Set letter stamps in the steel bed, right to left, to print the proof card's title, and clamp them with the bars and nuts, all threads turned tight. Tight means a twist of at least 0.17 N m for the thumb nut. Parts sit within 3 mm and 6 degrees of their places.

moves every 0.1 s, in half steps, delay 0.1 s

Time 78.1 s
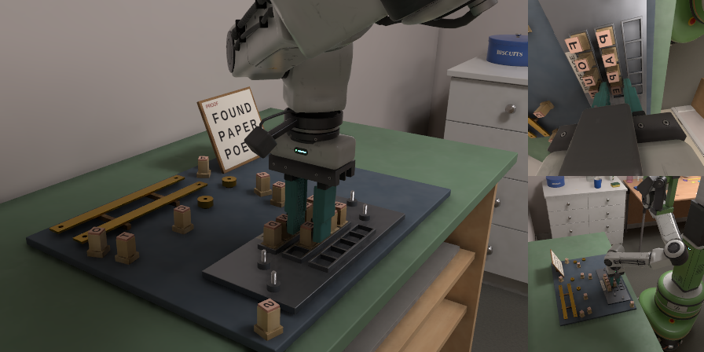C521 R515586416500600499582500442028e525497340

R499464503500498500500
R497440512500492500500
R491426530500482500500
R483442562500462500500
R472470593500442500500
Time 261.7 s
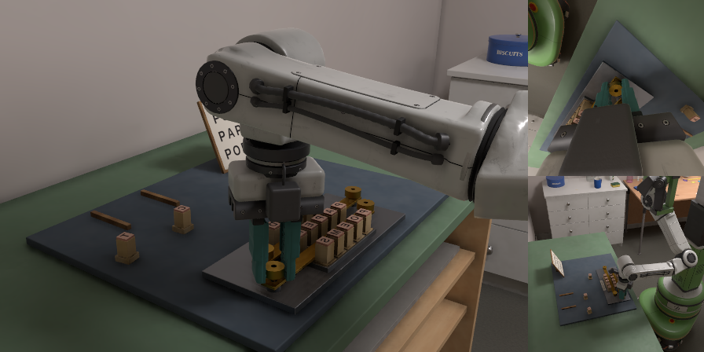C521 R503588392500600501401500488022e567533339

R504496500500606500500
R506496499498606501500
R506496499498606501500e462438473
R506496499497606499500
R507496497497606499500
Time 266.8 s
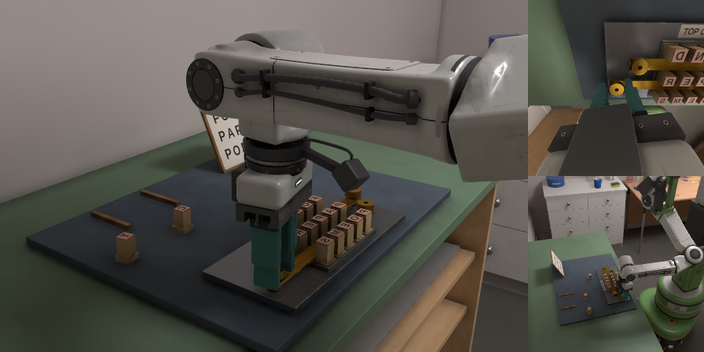C521 R504587392500600500532500595032e561521332

R500500500500394500500
R500500500500394500500
R500498500502394499500
R500498500502394499500e521538533
R500500500500392500500e511520519
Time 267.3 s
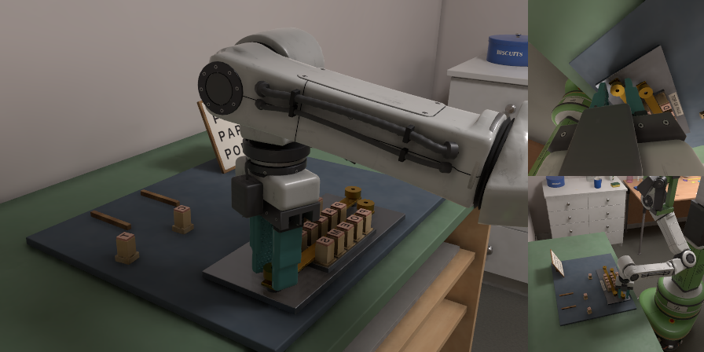C521 R504587392501600501439500579032e570537343

R500500500500394500500e503508507
R500500500500394500500e500500500
R500498500500394500500e501502502
R500498500500392500500e513522525
R500500500502392499500
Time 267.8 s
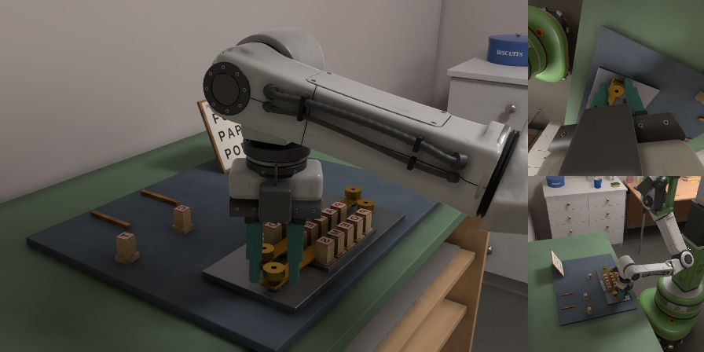C521 R503587392500600500400500494032e572540345

R500500500501400502500
R500500500500438500500
R500498500500478500500
hold
hold
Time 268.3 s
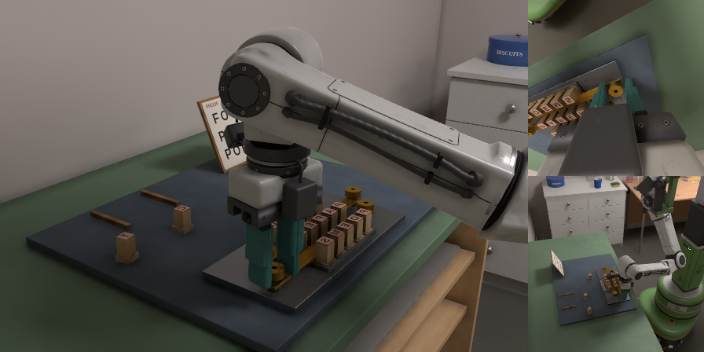C521 R503587392500600501426500432032e577549356

R500500500500500500500
R500500500500500500468
hold
hold
hold
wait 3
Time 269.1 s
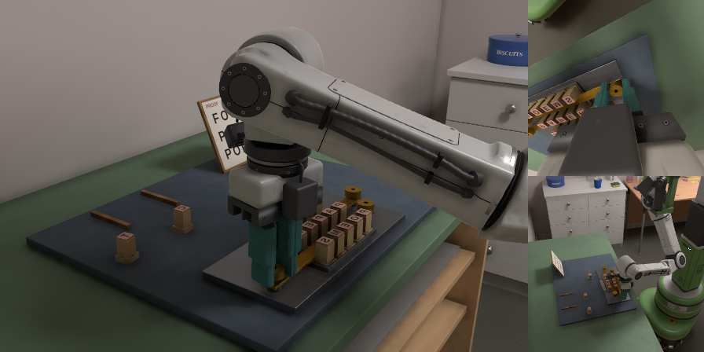C521 R504587392500600501426500433023e577549356

hold
R497500499500506500500e495492489
R497500499498542501500e487474464
R497500499498584501500
R500500500498604501500
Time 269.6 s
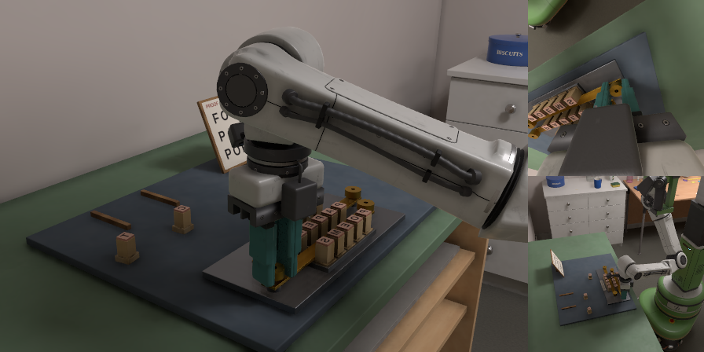C521 R504587392500600501419500442022e575546353

R500500500498608501500
R500500500498608501500e467440444
R500500500498608501500
R502500499498608501500
R503500501498606501500
